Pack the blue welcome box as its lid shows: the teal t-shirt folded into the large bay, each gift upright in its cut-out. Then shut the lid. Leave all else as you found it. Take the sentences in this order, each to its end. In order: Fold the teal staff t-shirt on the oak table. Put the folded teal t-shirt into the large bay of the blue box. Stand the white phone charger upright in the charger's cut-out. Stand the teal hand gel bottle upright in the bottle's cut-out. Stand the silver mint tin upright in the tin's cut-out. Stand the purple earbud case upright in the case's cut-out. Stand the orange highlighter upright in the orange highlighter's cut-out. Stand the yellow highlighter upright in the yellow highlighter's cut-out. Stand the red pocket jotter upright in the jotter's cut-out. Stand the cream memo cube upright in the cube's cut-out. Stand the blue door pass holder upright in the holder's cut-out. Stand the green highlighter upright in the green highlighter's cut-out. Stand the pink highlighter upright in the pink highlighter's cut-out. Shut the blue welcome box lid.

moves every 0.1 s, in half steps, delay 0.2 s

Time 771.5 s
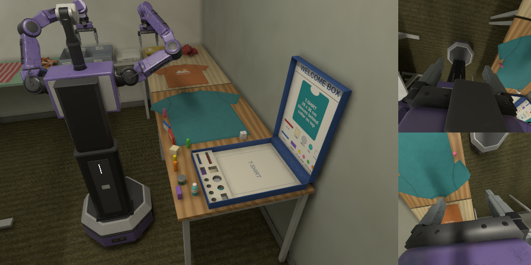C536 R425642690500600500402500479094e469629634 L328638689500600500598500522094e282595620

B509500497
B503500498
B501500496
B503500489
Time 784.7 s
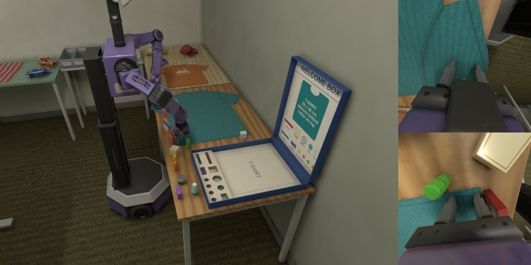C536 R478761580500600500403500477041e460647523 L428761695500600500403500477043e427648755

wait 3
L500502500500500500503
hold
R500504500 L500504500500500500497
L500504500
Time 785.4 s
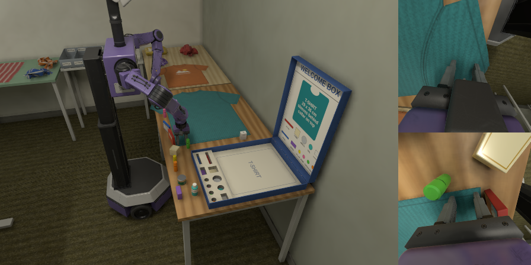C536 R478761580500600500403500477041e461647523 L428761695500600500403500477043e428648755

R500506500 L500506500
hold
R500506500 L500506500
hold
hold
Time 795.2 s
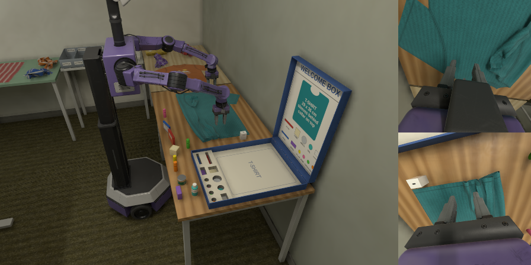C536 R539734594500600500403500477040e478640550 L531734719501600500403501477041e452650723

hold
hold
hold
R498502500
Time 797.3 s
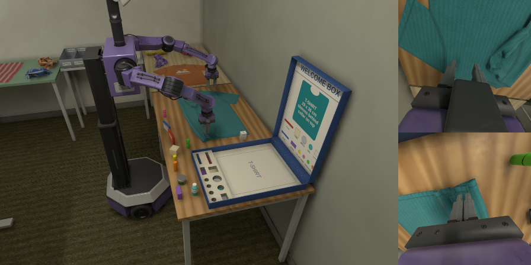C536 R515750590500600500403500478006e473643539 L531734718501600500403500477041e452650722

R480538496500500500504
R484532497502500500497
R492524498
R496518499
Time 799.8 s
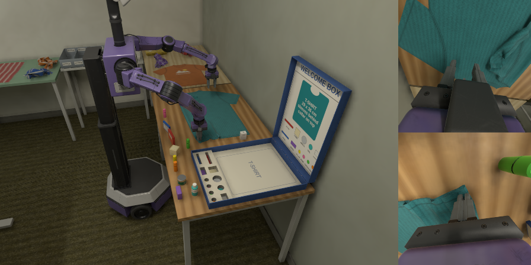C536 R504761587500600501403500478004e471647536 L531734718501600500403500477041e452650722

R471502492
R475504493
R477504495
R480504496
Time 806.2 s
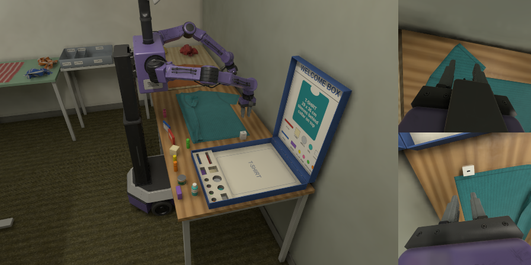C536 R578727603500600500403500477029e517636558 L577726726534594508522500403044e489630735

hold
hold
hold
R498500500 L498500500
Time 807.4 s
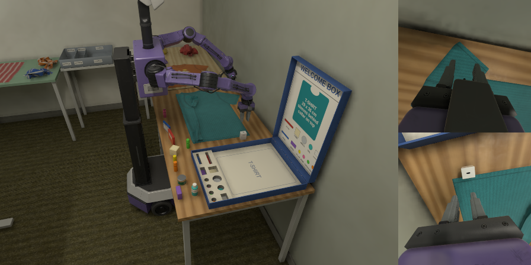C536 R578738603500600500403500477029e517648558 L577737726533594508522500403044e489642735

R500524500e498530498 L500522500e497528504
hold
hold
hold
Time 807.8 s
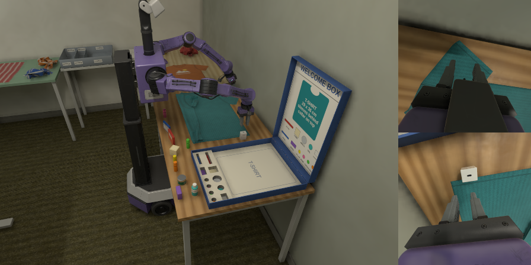C536 R578744603500600500403500477029e517654558 L577744726534594508522500403044e489648735

hold
hold
R504508501 L504510503
R508518500 L509518504
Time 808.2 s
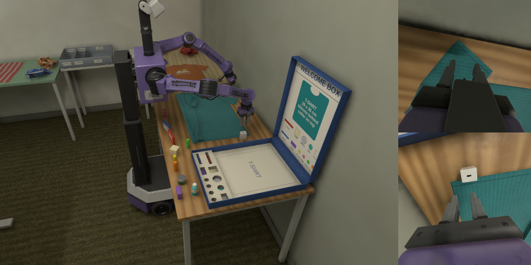C536 R578744603500600500403500477029e517654558 L577744726534594508522500403044e488648735

R512528501 L515530507
R516536499 L521536508
R516542499 L522542511
R514544501 L524544511
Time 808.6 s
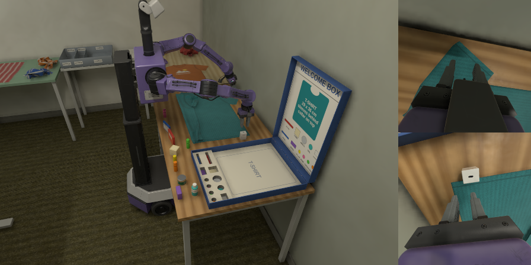C536 R580748603500600500403500477029e518657560 L579747727533594508522500403044e490653734

R510546500 L524542511
R504544501 L523540509
R502538500 L519534508
R500530500 L515528505500500500500
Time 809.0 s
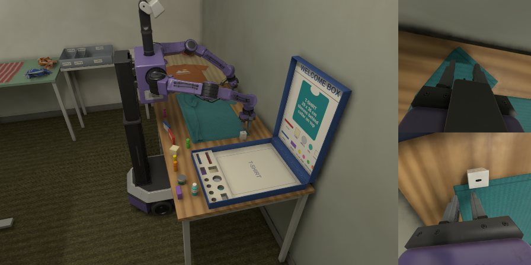C536 R582756603500600500403500477029e519663564 L583755728533594508522500403044e492664730

R500518500 L509516504
hold
hold
hold
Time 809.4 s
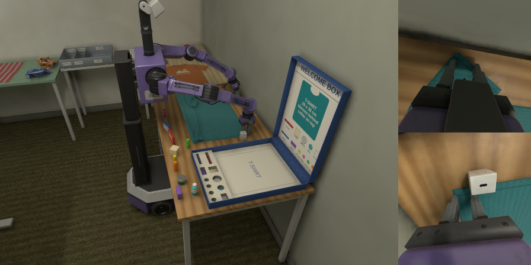C536 R582761603500600500403500477029e519665565 L585759729533594508522500403044e492670727

R500504500 L500504500
R500506500 L500508500
R500508500 L500512500
R500508500 L500510500
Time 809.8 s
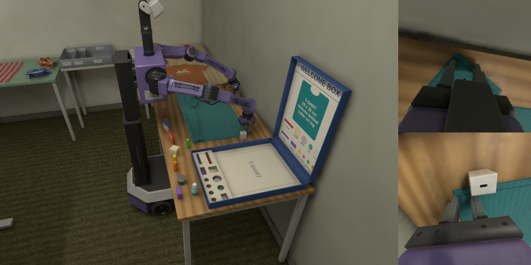C536 R582761603500600500403500477029e519665565 L585760729533594508523500403044e492671726

hold
L500510500
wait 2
L500508500500500502494
L500508500500500502490
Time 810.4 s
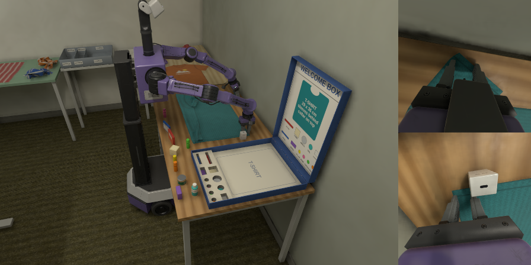C536 R582762603500600500403500477029e519666566 L585760730534594508523500403044e492672726

hold
R500506500500500500496 L500508500500500500495
R498506500
R496506499500500500490 L500508500500500500495
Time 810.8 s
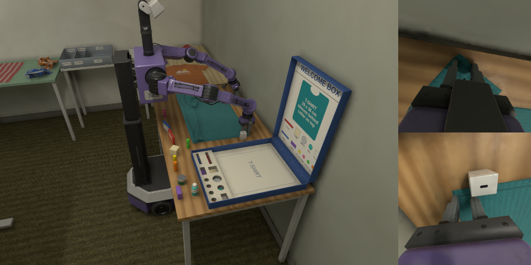C536 R582762603500600500403500477029e519666566 L585760730533594508523500403029e492672725

R496506499500500500496
R496506499500500500497 L500508500500500500495
R496506497
R495506497500500502497 L500508500500500500495
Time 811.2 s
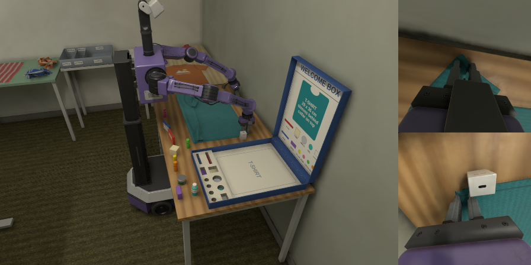C536 R582761603500600500403501477021e519665565 L585760730534594508523500403020e492671726

R494506499
R494506499500500502495 L500508500500500502496
R494506499
R494506499500500500497 L500508500500500502496
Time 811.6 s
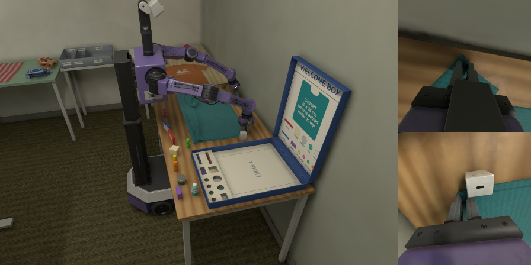C536 R581761603500600500403500477010e519665564 L585760730534594508523500403012e492671726

R494506499
R494506499 L500508500502502500497
R495506497
R495506497
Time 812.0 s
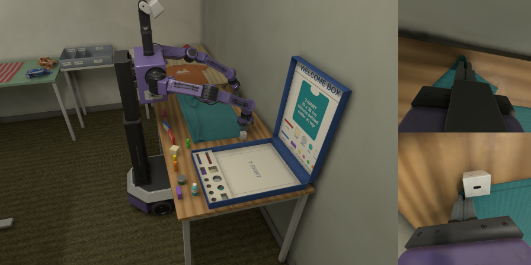C536 R580761603500600500403500477005e519665563 L585760730533594507523499403003e492672726

hold
hold
hold
hold
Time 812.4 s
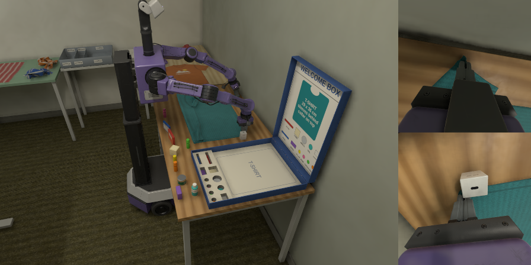C536 R579761602500600501403500477005e518664563 L585760730533594508522500402003e492672726

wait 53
R498500500 L496494499
R496496501 L492480498
R493492503 L486466497
R493488503 L482458496
R491486502 L479452494
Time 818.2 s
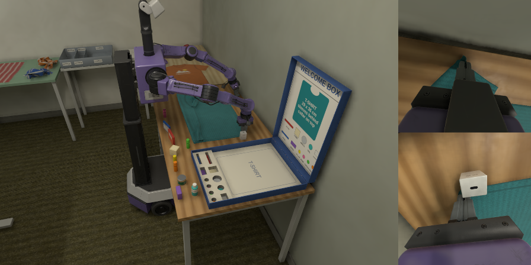C536 R579761603500600500403500477005e518664562 L585758729533594508522500402003e492666728

R491486502 L475450495e487440532
R492486500 L469446493
R490484500 L463444492
R488484500 L455442491
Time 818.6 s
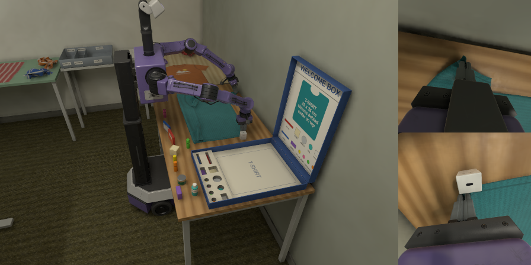C536 R577759603500600500403500477005e518662560 L580749728534594508522500402003e490655734

R485484501 L450440487
R484484499 L443442488500498500500
R482484498 L438444485
R480484496 L430446483
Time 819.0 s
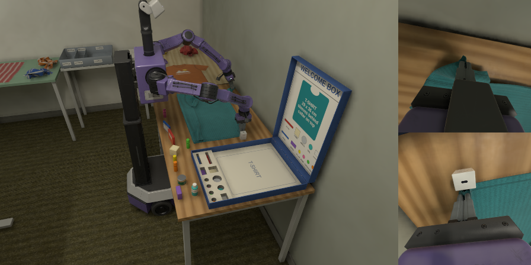C536 R575756603500600500403500477005e517659558 L572738726534594508522500402003e485640738

R480486498 L424450482500500500500e454426517
R478488495 L418456481
R478490497 L414464480
R477490495 L412472480500500500500
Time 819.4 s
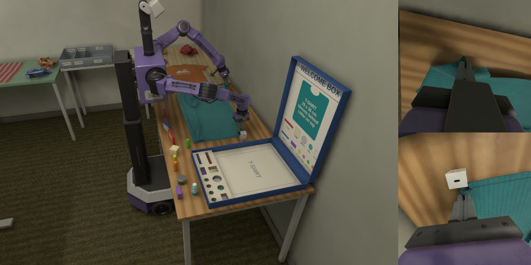C536 R572753602500600500403500477005e516657556 L561730724535593508523500403003e480629740

R475494495 L408480479e454440496
R475496495 L406490478e459446491
R477498495 L406498478500500500500e464452484
R477502493 L410508479e473458474
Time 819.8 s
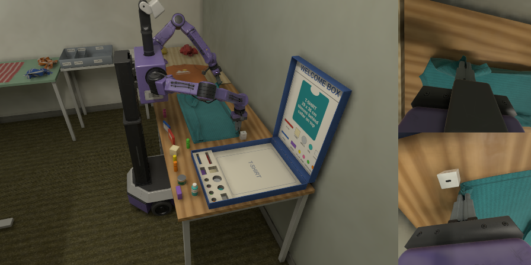C536 R567752602500600500403500477005e514655551 L543725719535593508522500403003e469615740

R477504493 L412518480e480464469
R479506492 L416526480e489476473
R479506494 L418534481500500500500e496490489
R481508494 L424540482e503510513
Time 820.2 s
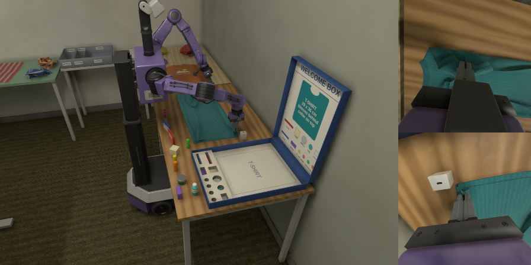C536 R563752600500600500403500477005e512654549 L527728716536593508522500403003e465608735

R481510494 L430546483
R485512495 L440550485
R485514495 L446552487
R489514494 L451552488
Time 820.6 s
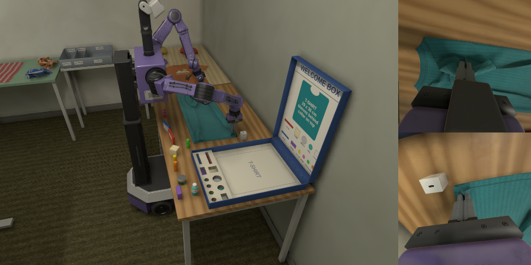C536 R560754599500600500403500477005e512654547 L515734713536593508522500403003e465610737

R489514494 L457552489
R491512496 L463550492500500498500
R492512498 L469548493
R494512499 L475546495
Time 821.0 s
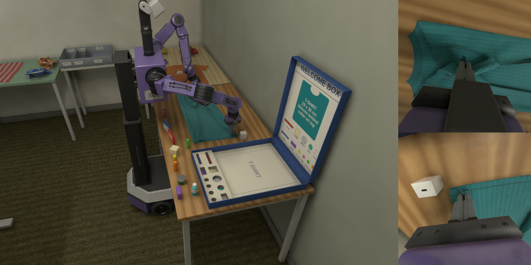C536 R558756598500600500403500477005e511655546 L506745711536593508522500403003e470621746

R494512499 L478542495
R494510499 L482536496
R496508499 L486528497
L492518498
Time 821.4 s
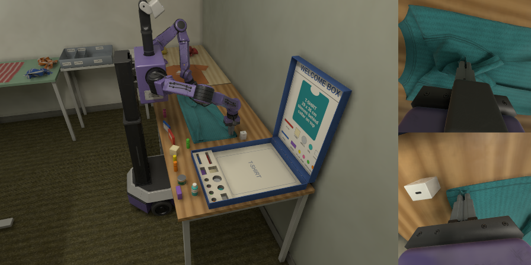C536 R557758598500600500403500477005e511656546 L502752710536593508522500403003e473630749

hold
hold
hold
hold
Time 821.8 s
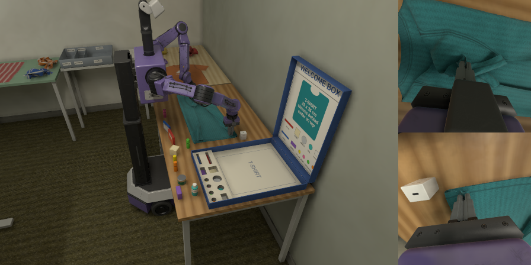C536 R556759598500600500403500477005e511657546 L501755710536593508522500403003e474633750

hold
hold
R502500500
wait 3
R500500500500500500513 L500500500500500500519
hold
hold
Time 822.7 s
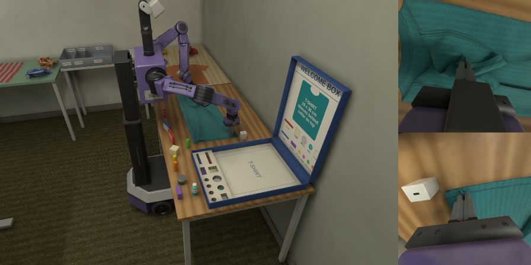C536 R557759598500600500403500477010e511657546 L501755710536593508522500403015e474633750

hold
R500500500500500500516 L500500500500500500512
R496494499 L500494500
R494486499 L502484500
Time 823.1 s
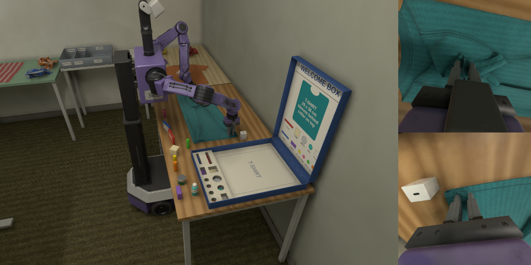C536 R557759598500600500403500477034e511657546 L501755710536593508522500403034e474633750

R490470500 L508470502e488464489
R487452501 L513456505500500502500
R484430507 L520440510498500508500
R481418510 L525430517497500516500
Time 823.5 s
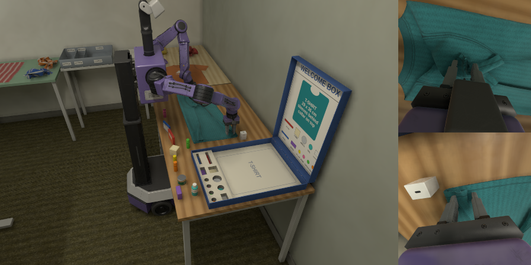C536 R555754598500600500403500477034e510654544 L503750710536593508522500403034e472628748

R480422516 L526436522496500520500
R480436516 L522450523496500520500e486410399
R480446518 L523462525496500518500e492432400
R484454517 L523466525497500514500e491456435
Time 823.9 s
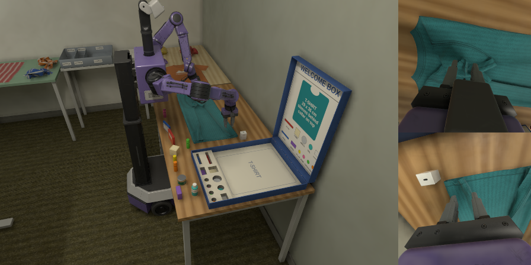C536 R552741600500600500403500477034e506648541 L506739713526596506522500402034e467611737

R489470512 L517478516e489480473
Le495492497
L498498502500500502500e500500500
R500500500
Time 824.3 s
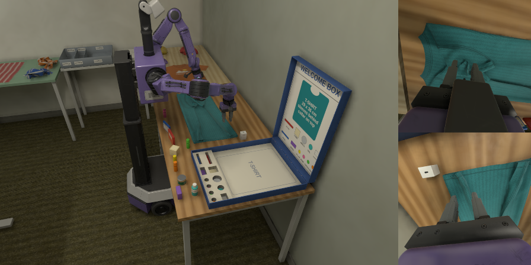C536 R550735603500600500403500477034e505645540 L509735716521598505522500403034e465605729

hold
hold
B500500499
B500500492
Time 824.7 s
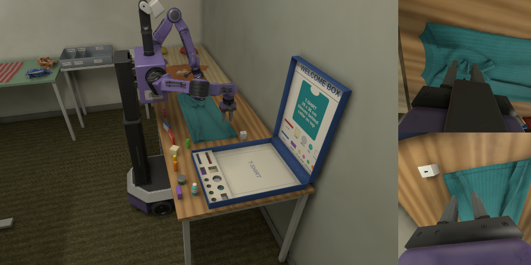C536 R550735603500600500403500477034e505645540 L509735716520598505522500403034e465605729

B500500478
R500500498 L502500498 B500500462
R499500494 B500500448
B500500438
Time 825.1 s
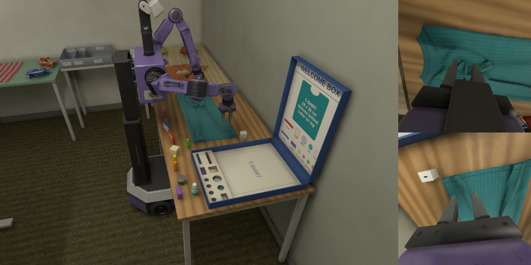C536 R547735596500600500402500483034e500645536 L513735712521598503517500401034e470605726

R498500496500502500500 L500500498 B500500430
B500500425
B500500422
B500500423
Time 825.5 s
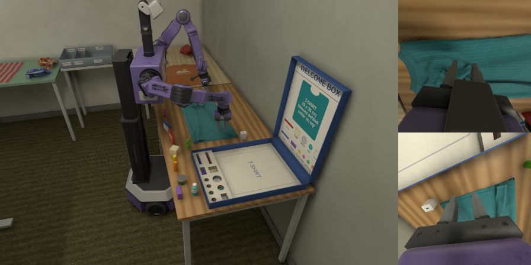C536 R536735571500600500400500503034e478645522 L525735692521598499498500400034e486605714

B500500428
B500500435
B500500445
B500500457
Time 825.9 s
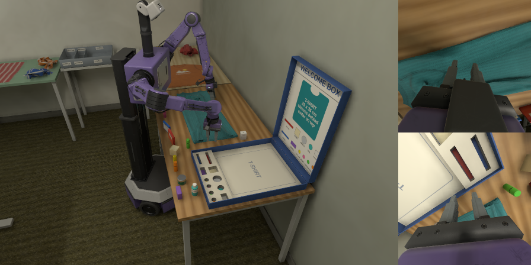C536 R519735548500600500403500524034e452645512 L534735668520598495477500403034e500605699

R501498504 B500500471
B500500486
R504500505 L499500504
R503500503
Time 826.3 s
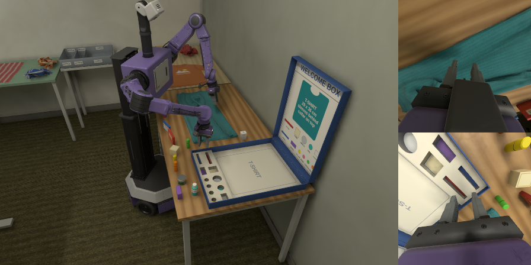C536 R510735539500600500405500533034e440645510 L536735657520598494468500405034e505605691

R501500502500498500500
hold
hold
hold
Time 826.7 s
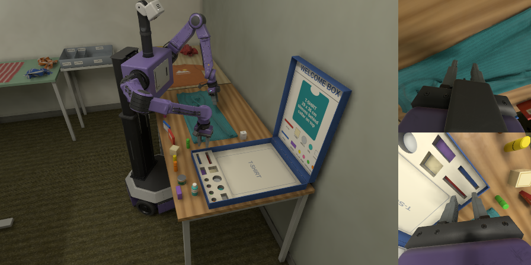C536 R511735540500600500405500532034e440645510 L536735658520598493468500405034e505605691

hold
R499500509500506500500 L505502490501498502500
R497500516500512500500 L509504478501494502500
R496500525500518500500 L517506464499490504500
R496500529500520500500 L521508457499488504500
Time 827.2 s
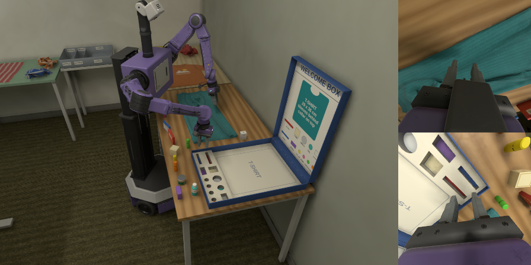C536 R510735540500600500405500532034e440645510 L536735658520598494468500405034e505605691

R495500534500524500500 L524508449499486504500
R495500538500528500500 L527510444500484506500
R492500543500532500500 L528510437500482506500
R491500546500536500500 L530512430500482506500
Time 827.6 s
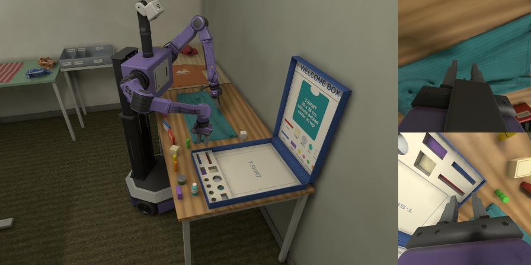C536 R510735546500600500411500546034e442645511 L540736649517598495476499403034e510611688

R490500550500536500500 L532512425500482506500e531544468
R491500552500538500500 L534512422498480507500
R491498552500538500500 L534512424499480509500
R493498551500538500500 L534512424499478509500
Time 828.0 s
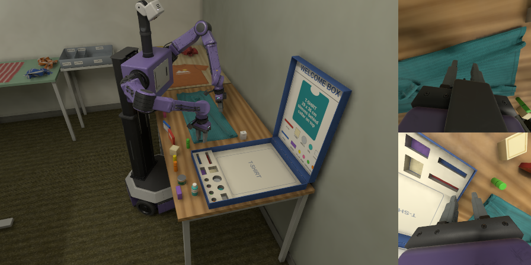C536 R508735554500600500423500564034e445645512 L545738637513599498487499401034e516618683

R492500554501538502500e522512509 L534512424501480508500
R491502557501536502500e514562497 L534512422500480506500
R492506554500532500500e498622488 L531510432499482504500e506534468
R490510544500528500500e485658488 L526510442499484504500e509544465
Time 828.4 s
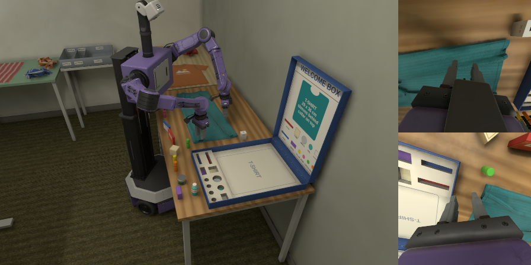C536 R507735564500600500440500580034e449648513 L552741623508600499501499400034e519628675

R489514536500528500500e479660501 L522508448499486504500
R485522541500528500500e481656519 L523510447499486504500
R481530549499530498500e484650538 L527508444499486504500
R481536554499528498500e483638548 L525510446499486504500
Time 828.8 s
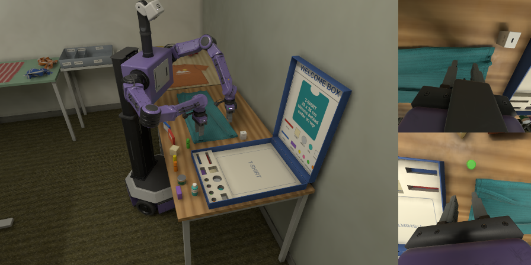C536 R505736572499600500455500589034e447675513 L556743612504600500511500401034e521636668

R482534551500526500500e485616552 L522508450499486504500
R484530544500522500500e485590548 L518506455499488504500
R486524537500518500500e489568540 L515506465499492503500
R492514524e492540526 L510504480
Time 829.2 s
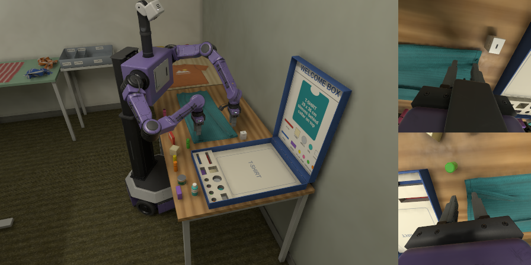C536 R502742581500600500471500596034e444697522 L561744603501600500519500402034e521645661

L505502490500498500500
hold
R500500500500500500500
hold
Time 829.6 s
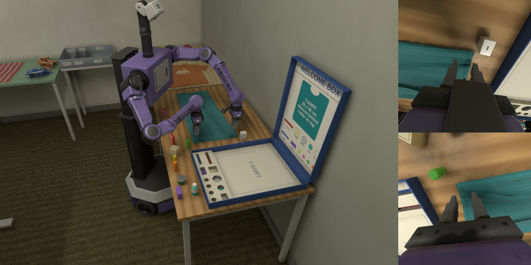C536 R500744585500600500477500597034e443702525 L562745599500600500522500402034e520649659

R500500500500494500500
R500500500500456500500e500500500
R501500502500414500500
R501500502500384500500
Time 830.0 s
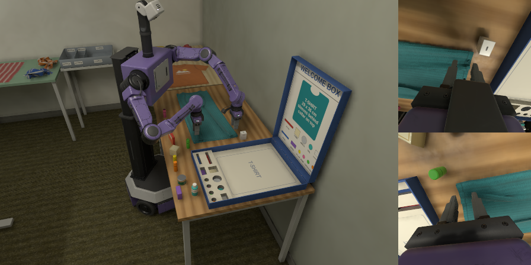C536 R500745585500600500471500596034e443702525 L562745599500600500522500403034e520649659

R500500500500376500500
R500500500500374500500
R500500500500374500500
R500498500502372499500
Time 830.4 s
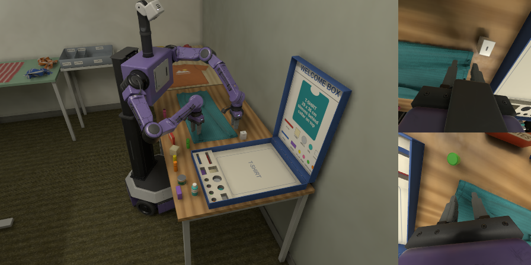C536 R501745585500600500420500559034e445698523 L562745599500600500522500403034e520649659

R498500501500372500500
R500500500500372500500
R500500500500374500500
R500498500500374500500
